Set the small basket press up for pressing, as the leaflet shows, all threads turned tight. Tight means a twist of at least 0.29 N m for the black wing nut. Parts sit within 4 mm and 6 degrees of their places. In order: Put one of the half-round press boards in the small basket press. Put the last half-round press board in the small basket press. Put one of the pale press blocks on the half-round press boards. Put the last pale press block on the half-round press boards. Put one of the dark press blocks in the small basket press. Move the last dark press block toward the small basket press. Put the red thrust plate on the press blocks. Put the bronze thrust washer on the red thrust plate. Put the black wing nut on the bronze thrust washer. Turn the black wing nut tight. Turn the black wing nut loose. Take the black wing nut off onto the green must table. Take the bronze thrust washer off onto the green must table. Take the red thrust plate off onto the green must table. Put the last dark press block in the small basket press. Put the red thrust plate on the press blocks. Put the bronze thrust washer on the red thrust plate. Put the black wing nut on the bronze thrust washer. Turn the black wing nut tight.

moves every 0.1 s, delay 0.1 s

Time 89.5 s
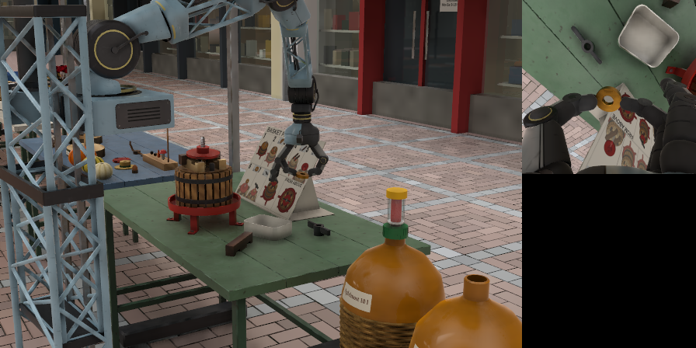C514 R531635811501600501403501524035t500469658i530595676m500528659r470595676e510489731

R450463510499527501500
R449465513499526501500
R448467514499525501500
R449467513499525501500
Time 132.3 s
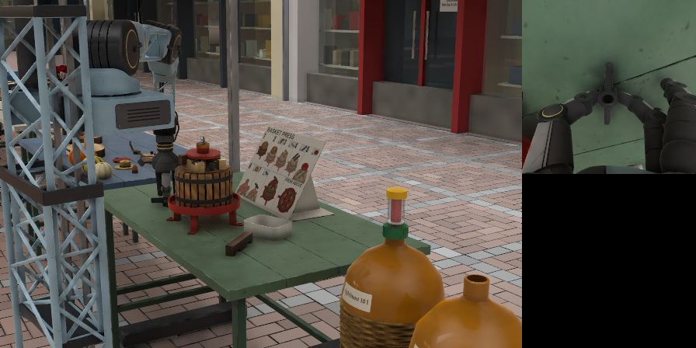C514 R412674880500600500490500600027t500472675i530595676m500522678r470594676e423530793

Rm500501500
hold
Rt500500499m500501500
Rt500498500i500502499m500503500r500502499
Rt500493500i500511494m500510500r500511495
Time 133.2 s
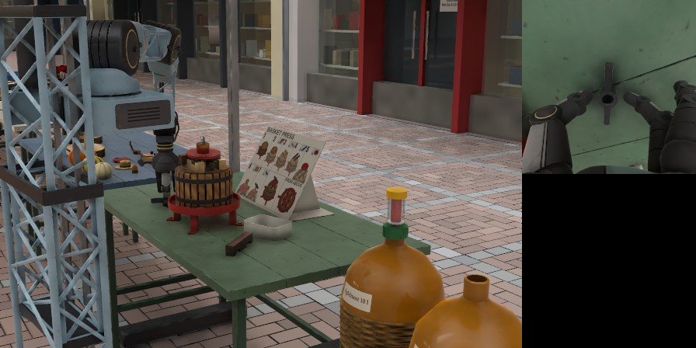C514 R412674880500600500490500600054t500459676i530615665m500537678r470613666e423530793

Rt500501500i500507494
Ri500504497r500504497
Rr500502498
Ri500501499
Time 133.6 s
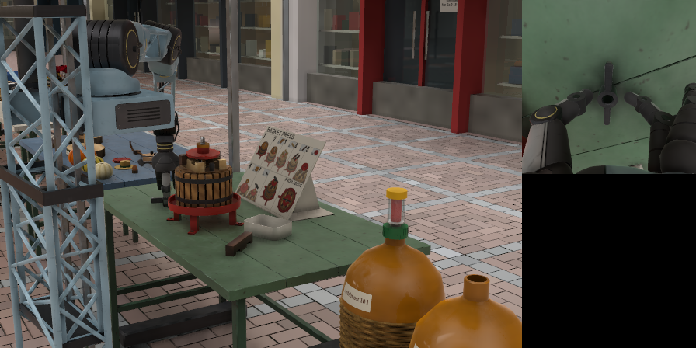C514 R412674880500600500490500600054t500460676i530625657m500537678r470624658e423530793

hold
R500498500
R500489500i500503497
R501477499
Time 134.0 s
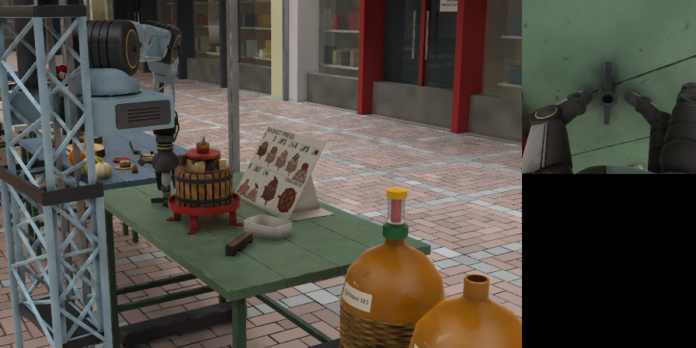C514 R412672880500600500490500600054t500460676i530621660m500537678r470624657e423528793

R501463496
R502453491t500499500m500502500e512452495
R503448484t500496500m500505500e518445491
R505448477i500504496
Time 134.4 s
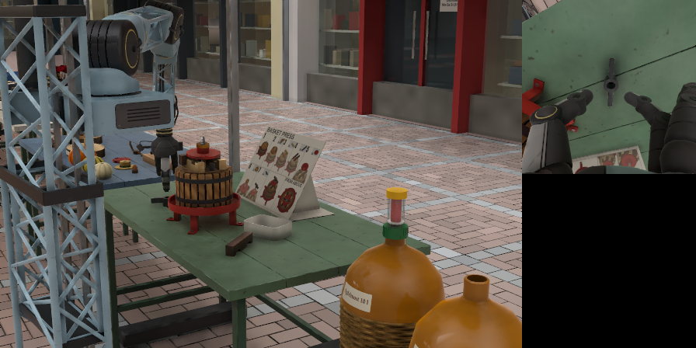C514 R413654876500600501490499600057t500459676i530622660m500539678r470624657e428508791

R505449471
R506450467t500498500
R509452463i500503497
R512454461
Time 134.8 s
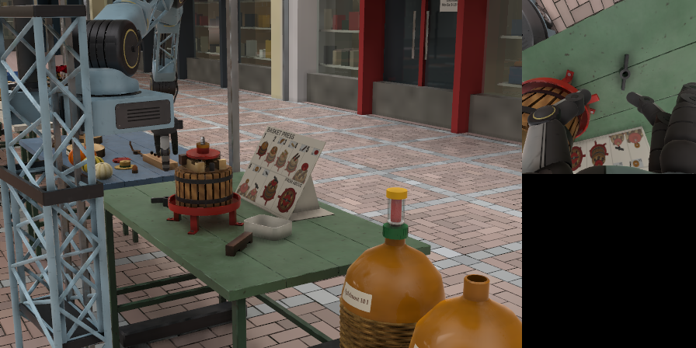C514 R415632862500600501490499599062t500456676i530622660m500542678r470624657e432481783

R514456459i500503497
R518459459
R523462458
R529465459i500503497
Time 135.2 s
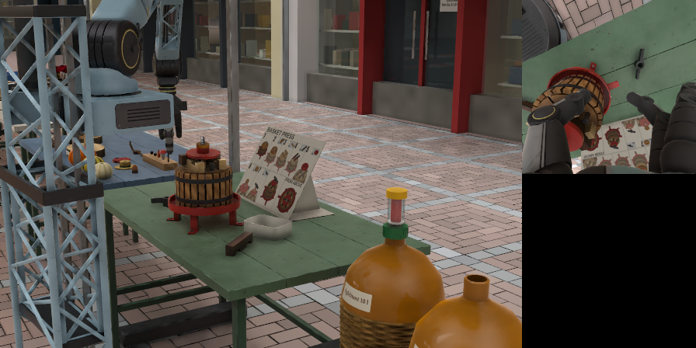C514 R422616847500600501490499599063t500456676i530621660m500542678r470624657e436464773

R535470461
R540476464
R544484470i500503497
R544491477
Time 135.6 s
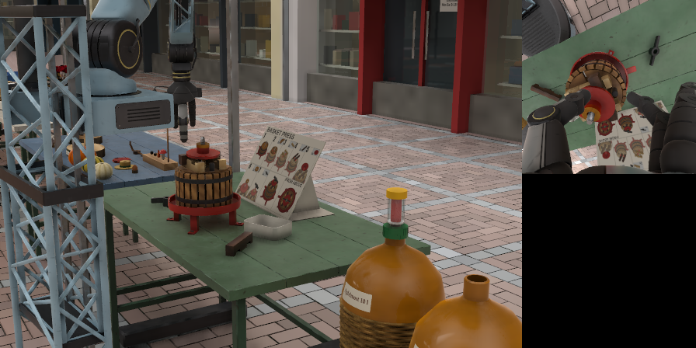C514 R440604829500600501490499599063t500456676i530620661m500542678r470624657e446446756

R536497485i500503497
R525500491i500503497
R512501496i500503497
R504500499i500507494
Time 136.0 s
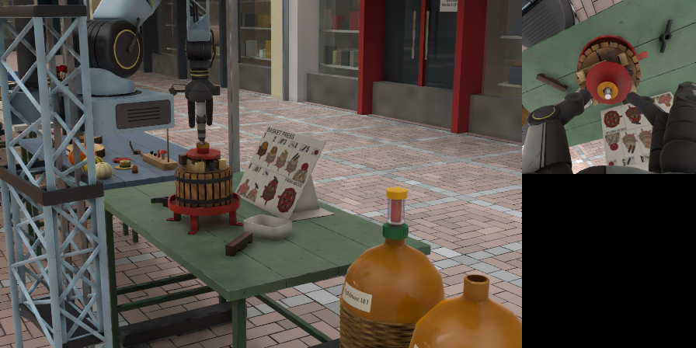C514 R451603825500600500490500599063t500456676i530617663m500542678r470624657e453445752

R501500500500500500500
Ri500508493
R500501499i500503497
R499508500
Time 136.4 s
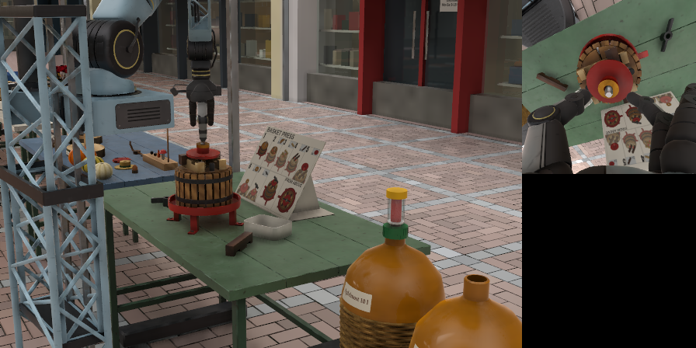C514 R451603825500600500490500599063t500456676i530625657m500542678r470624657e453445752

R500516500t500501500m500499500
R501520500t500505500m500495500
R500518500
R499511500t500501500m500498500
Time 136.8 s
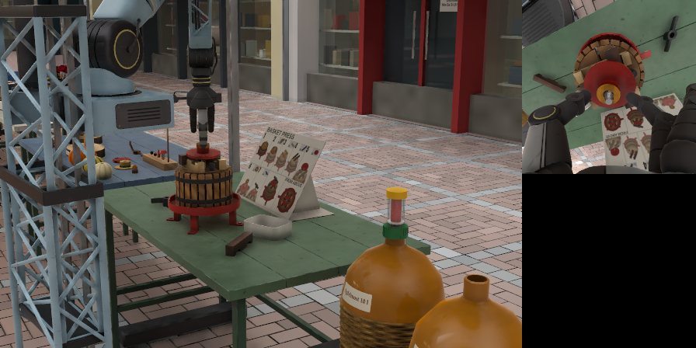C514 R451611825500600500490500600056t500459676i530625657m500539678r470624657e454450756

R500504500t500505499i500497502m500492498r500498502
Rt500501500i500500501m500499500r500501500
Rt500505499i500498502m500493499r500498502
Rt500500501i500502499m500501501r500500499
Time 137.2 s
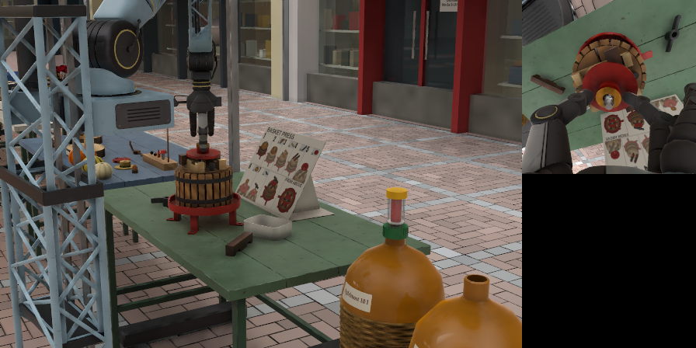C514 R451612825500600500490500599050t500461675i530623658m500534678r470624658e454450757

Rt500503500m500497500
Rt500506501m500496501
Rt500510500
Rt500505500m500496500
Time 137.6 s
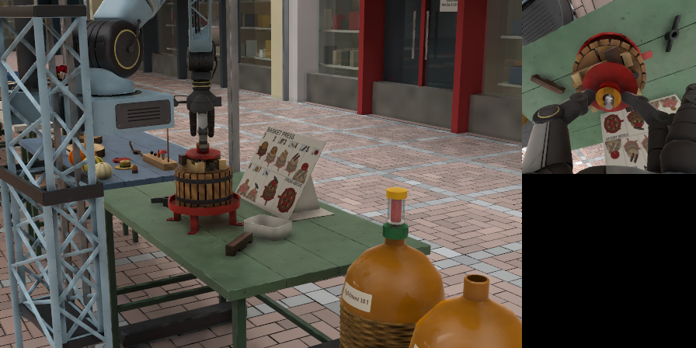C514 R451612825500600500490500599043t500465676i530625657m500531678r470619662e454450757

Rt500502499m500496499
Rt500506498i500497503m500487496r500502498
Rt500511496i500493506m500480493r500498501
Rt500513496i500491507m500479493r500495504
Rt500514496i500492506m500479493r500495504
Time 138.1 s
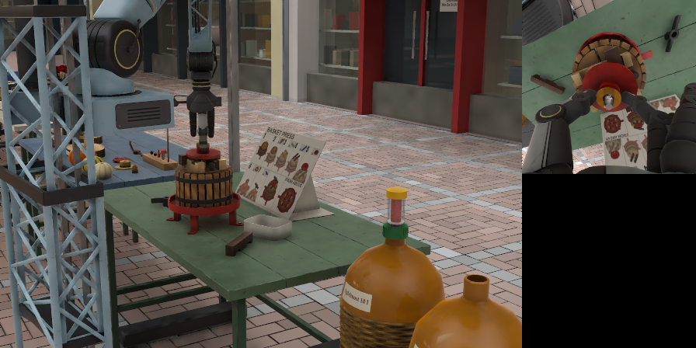C514 R451612825500600500490500599039t500467676i530622660m500529678r470617664e454450757

Ri500492506r500497502
Ri500492505r500497502
Ri500492505
Ri500492505r500496502
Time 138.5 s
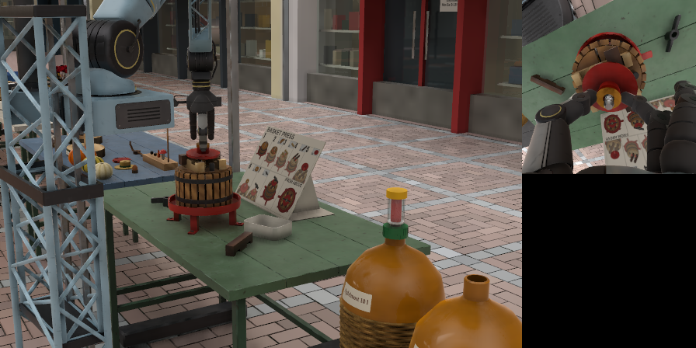C514 R451612825500600500490500599038t500468675i530610669m500529677r470610669e454450757

R500499500i500492505
R500495500i500492505r500496502e504498496
R500490500i500494503r500494503
R500487499
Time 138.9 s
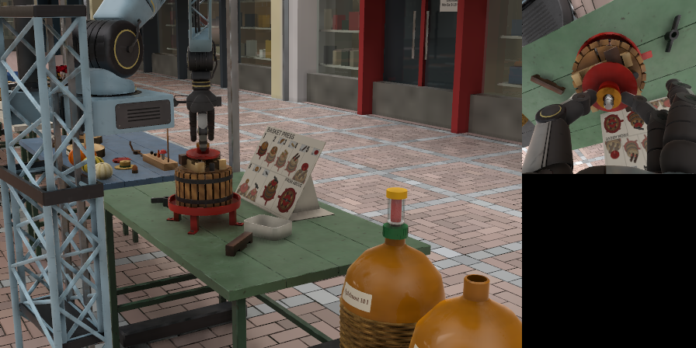C514 R451612825500600500490500599038t500468675i530601674m500529677r470605671e454450756

R500488499r500494503
R500492500i500497501r500495502
hold
Ri500497501r500496502
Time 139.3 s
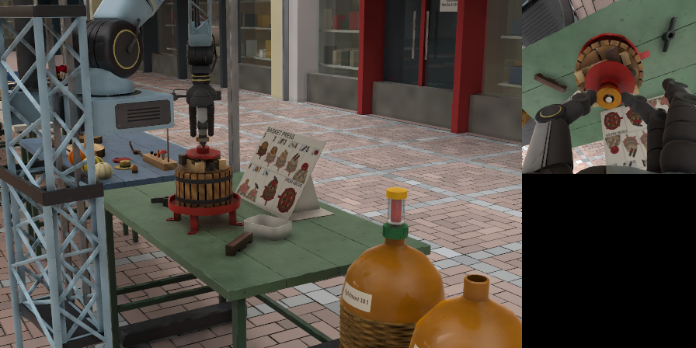C514 R451607825500600500490500599038t500468675i530596676m500529677r470597675e454447754

hold
R500499499
R500491499
R500482500
R497480501
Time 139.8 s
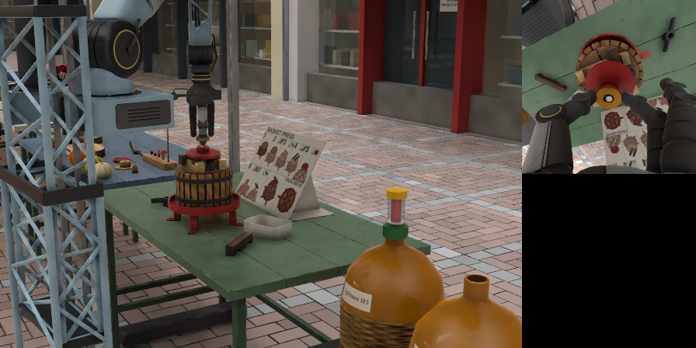C514 R451606825500600500490500599038t500468675i530594676m500529677r470595677e454447753

R493483502
R483483507
R472480511
R462483514
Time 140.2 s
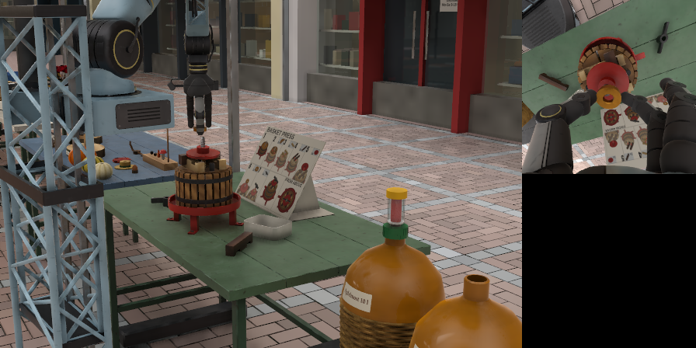C514 R448598826500600500490500599038t500468675i530594676m500529677r470595677e452442750

R458489517
R457498518
R457506518
R460515518
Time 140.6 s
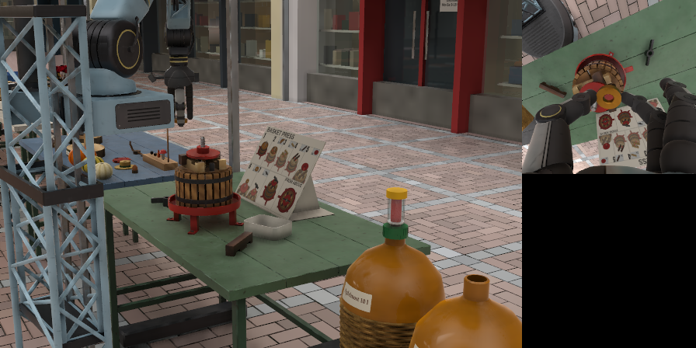C514 R428593834500600500490500599038t500468675i530594676m500529677r470595677e439443756

R463523517
R468530516
R471534515
R475537513
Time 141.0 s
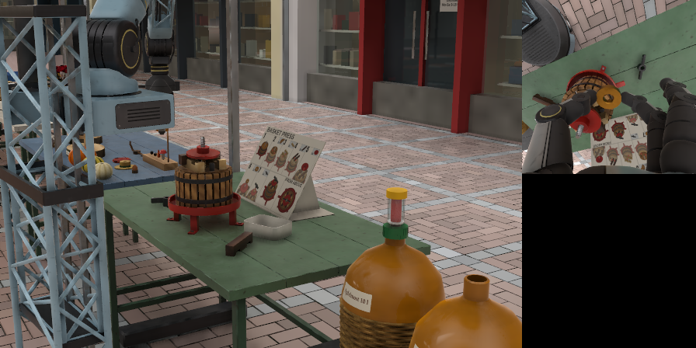C514 R412604841500600499490501600038t500468675i530594676m500529677r470595677e431453767

R478540512
R482542511
R483543510
R486544509
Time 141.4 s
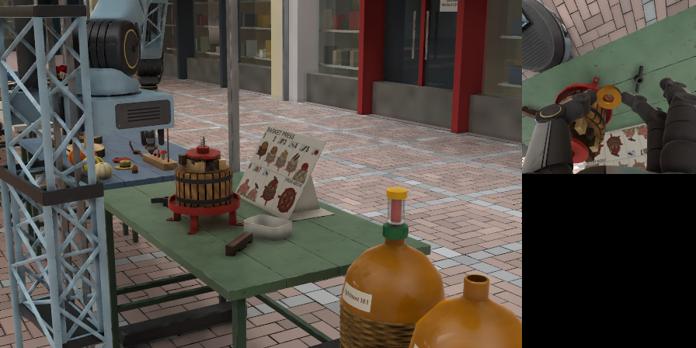C514 R404620846500600499490501599038t500468675i530594676m500529677r470595677e426464775

R488545508
R490546508
R492546507e493539517
R493546506e494539515
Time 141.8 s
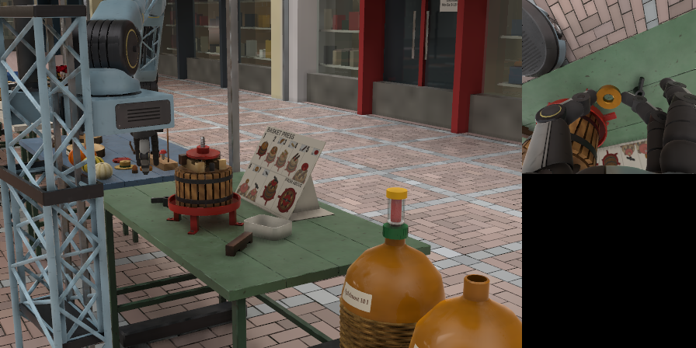C514 R398642851500600499490501600038t500468675i530594676m500529677r470595677e420485786

R494546505e494539513
R496546505
R498545505
R499538503
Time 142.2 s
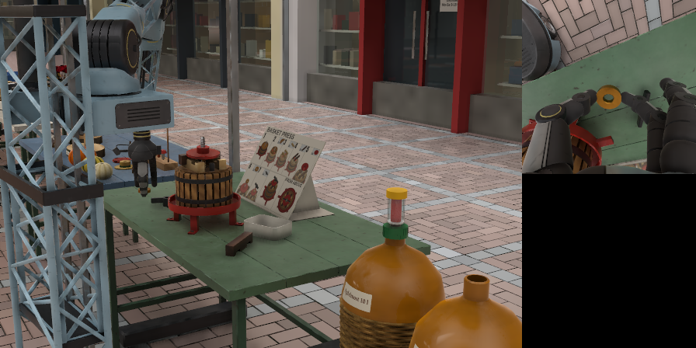C514 R395663854500600499490501600038t500468675i530594676m500529677r470595677e418503791

R500530501
R501521500
R502518498
R502515497497500500500
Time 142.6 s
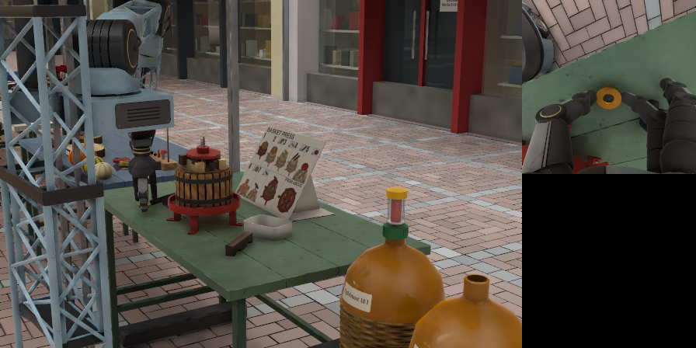C514 R395673855500600503489497599038t500468675i530594676m500529677r470605671e415509793

Rm500479494r500492505
Rr500492505
Rr500492505
Rt500510497m500483495r500494504
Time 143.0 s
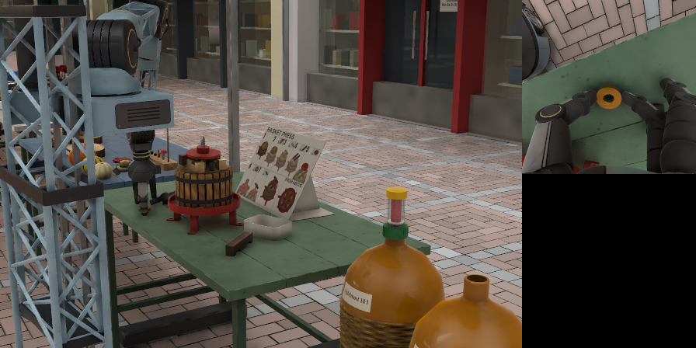C514 R395676855500600504488496599038t500468675i530594676m500529678r470614666e415511793

Rt500504499m500493498r500497502
Rt500498501m500499500r500504498
Rm500499500
Rt500498500m500499500
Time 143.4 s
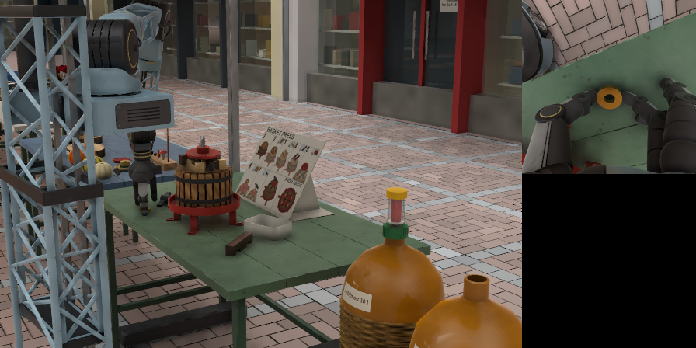C514 R395676855500600501489499599040t500468675i530594676m500531678r470613667e416512793

Rt500498500m500501500
Rt500496500m500502500r500501499
Rt500492500i500509496m500508500r500504497
Rt500488501i500517491m500511501r500506495
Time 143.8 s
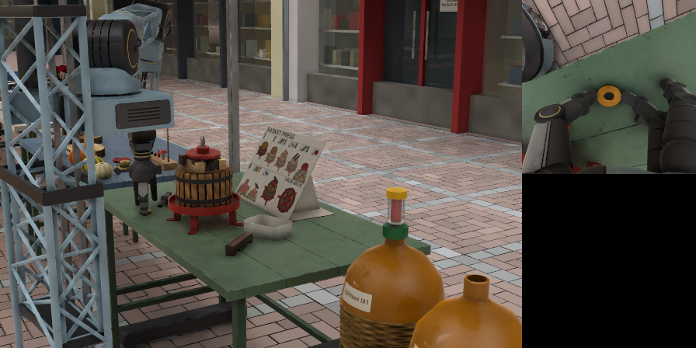C514 R395676855500600500489500599041t500467675i530594676m500531677r470614666e416512793

Rt500488501i500517490m500512501r500508494
Rt500489501i500516489m500511501
Ri500514489m500509501r500505496
Ri500511492m500508501r500504496
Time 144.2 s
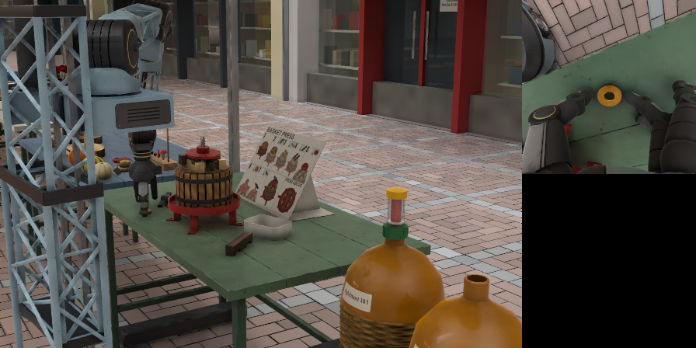C514 R395676855500600500490500599060t500456676i530615665m500539677r470621660e416512793

Rt500498500i500508494m500503501
Rt500506500i500501500m500492500r500500499
Rt500512499i500495504m500484498r500498501
Rt500516498i500492507m500478496r500495504
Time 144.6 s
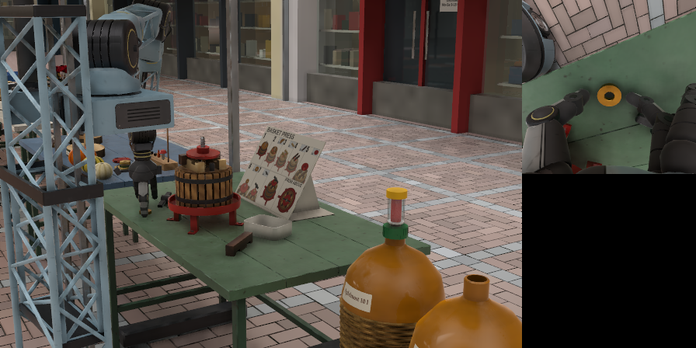C514 R395676855500600500490500599059t500455676i530623658m500538677r470619662e416512793

R501501499i500492506m500487497r500494504
R501493500t500497501i500505495m500513503r500506495
R501482500t500493501m500519503
R501482499m500517503
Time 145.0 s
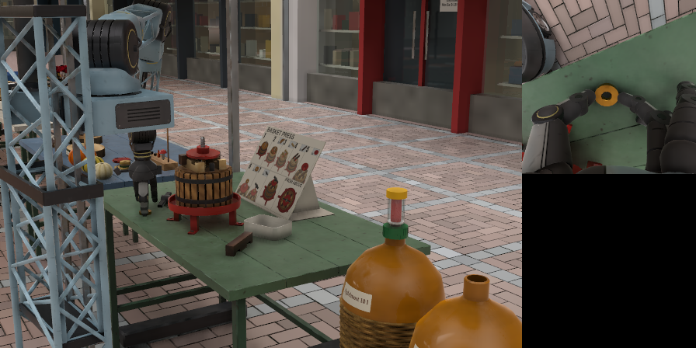C514 R395675854500600500490500599039t500464675i530617663m500527676r470610669e417511793

R501491499t500497500m500505500r500507494
R501499499m500499500
Rr500505496
R500499500
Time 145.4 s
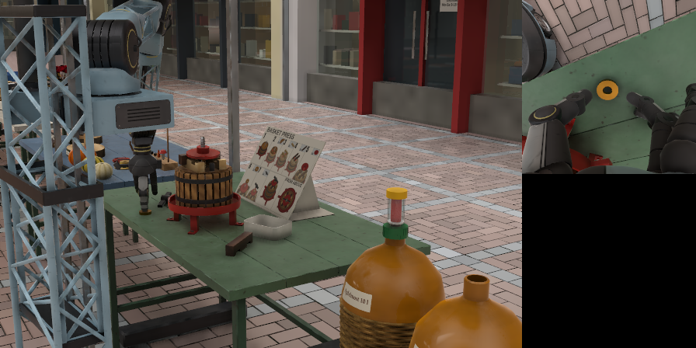C514 R395671854500600500490500599060t500458676i530624657m500541678r470617664e417507792

R501495499r500505496
R502480497r500505495
R505462494t500498500m500501500
R509450488r500504496
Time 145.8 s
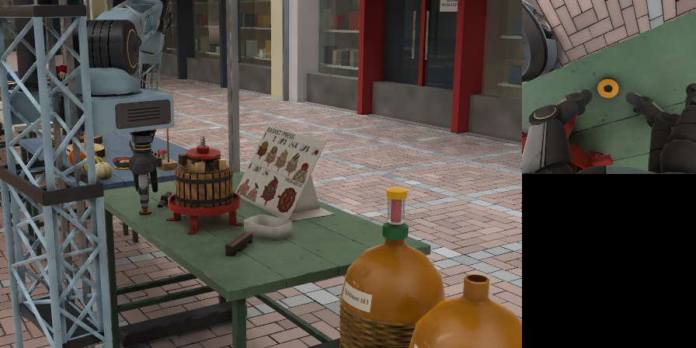C514 R396665854500600500490500599058t500458676i530625656m500540678r470621660e418499791

R513447482r500503497
R517447479m500501500r500503497
R520449477
R523451475r500503497
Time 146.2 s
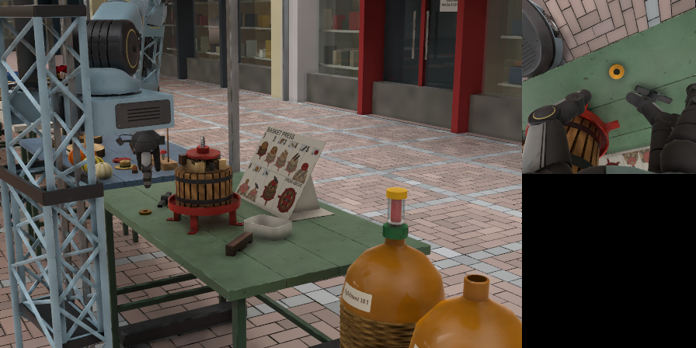C514 R402642846500600501490499599061t500457676i530625656m500541678r470620661e423476782

R526453474499499500500r500503497
R529455475r500503497
R533457476498498500500r500506495
R538460477498497500500
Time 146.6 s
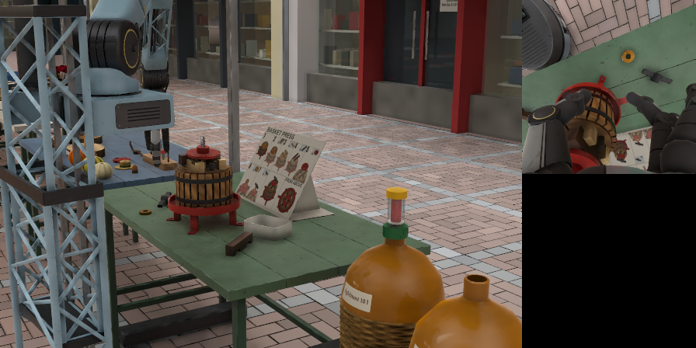C514 R414622835500600501488499599061t500457676i530625656m500541678r470618663e432457770

R542464480499496500500r500505496
R547469483499495500500r500503497e537479470
R550474488499494501500e539486473
R550480493499493501500e534492478
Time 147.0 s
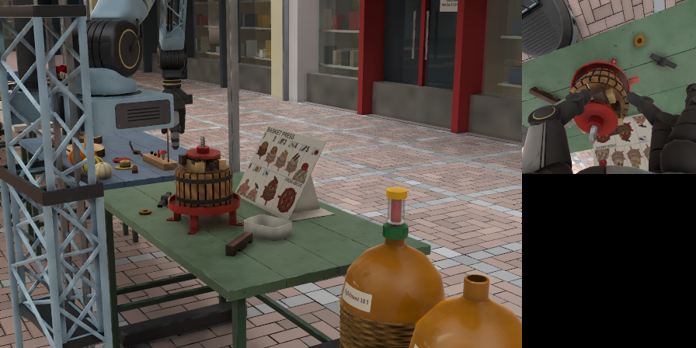C514 R433608827500600501481499598061t500457676i530625656m500541678r470624658e447446756

R543485497499494500500e528496483
R532491499499496500500
R521495500500497500500
R510498500
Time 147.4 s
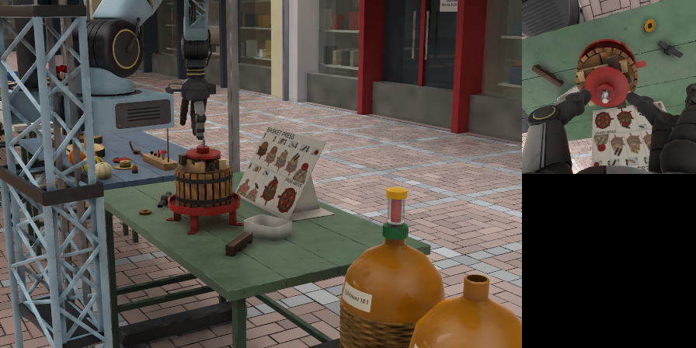C514 R449602825500600500473500596061t500457676i530625656m500541678r470625657e457446751

hold
hold
hold
R500508500
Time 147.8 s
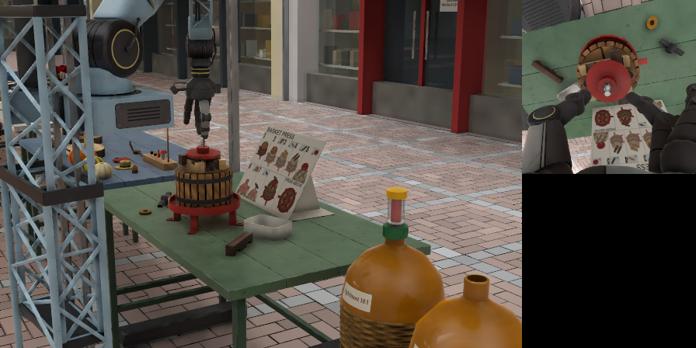C514 R451602825500600500473500596061t500457676i530625656m500541678r470625657e457445751

R500517500t500501500m500498500
R500522500t500505500m500495500
R500522499m500495500
R500519499t500505500m500496500
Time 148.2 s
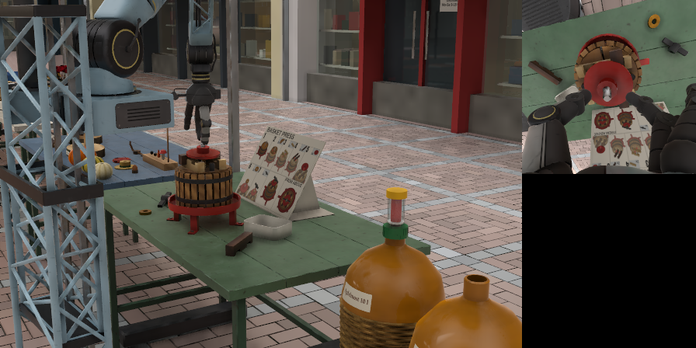C514 R451609825500600500473500596056t500459676i530625656m500539678r470625657e457450755

R500515499t500506499i500498502m500490498r500498502
R500509500t500501500i500500501m500499500r500501500
hold
hold
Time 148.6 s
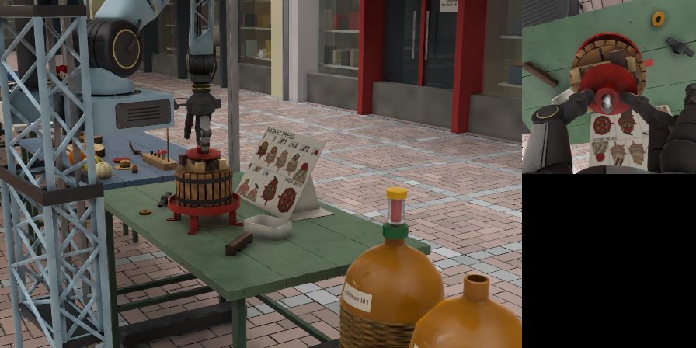C514 R451614825500600500473500596045t500463675i530625657m500532677r470625657e457453757

Rt500503501m500498501
Rt500507500m500496500
Rt500510500m500496500
Rt500499500m500495500
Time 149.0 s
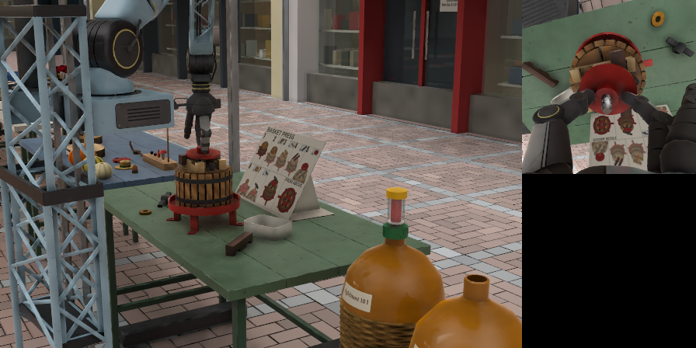C514 R451614825500600500473500596042t500465676i530625657m500531678r470624657e457453757

Rt500498500
R500500501m500496500
Rt500508498m500494498r500499500
Rt500518495i500496503m500481493r500497503
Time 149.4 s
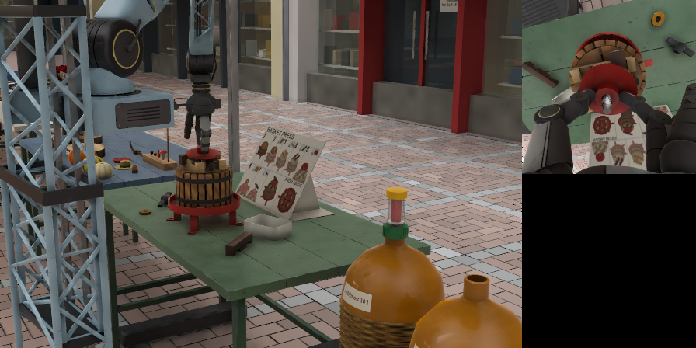C514 R451614825500600500473500596039t500464676i530625657m500527678r470624657e457453757

Rt500526492i500493506m500468487r500494505
Rt500526491i500493506m500466485r500492506
Rt500526491i500492506m500465484r500492506
Ri500492506r500492506
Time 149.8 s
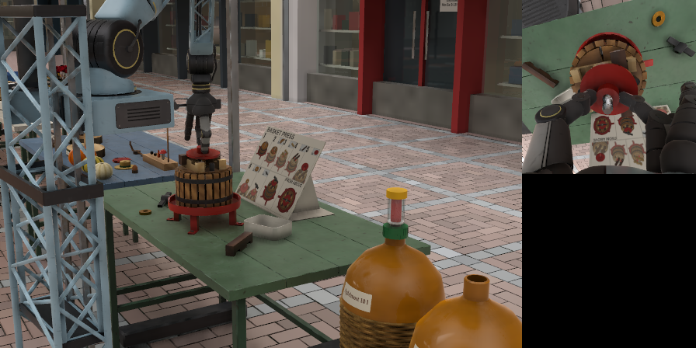C514 R451614825500600500473500596034t500468676i530618663m500525677r470616665e457453757

Ri500492506r500492505
Ri500492505r500492505
Ri500492505r500494504
R500495500r500494504
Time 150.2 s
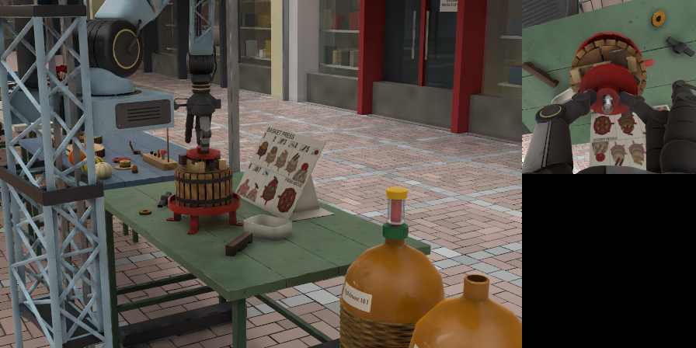C514 R451614825500600500473500596034t500468676i530607670m500525677r470606671e457453757

R500487500i500494503r500496502
R500480500r500499500
R500476500i500495502r500499500
R500476500i500495502r500497501
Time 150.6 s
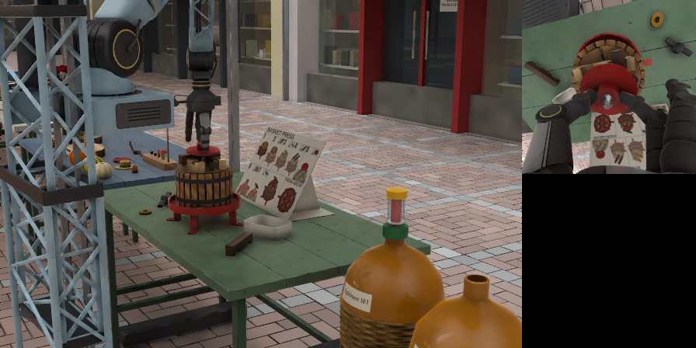C514 R451609825500600500473500596034t500468676i530600674m500525677r470602673e457449754

R500475501
R500475500i500496502r500496502
R500477500r500496502
R500484500
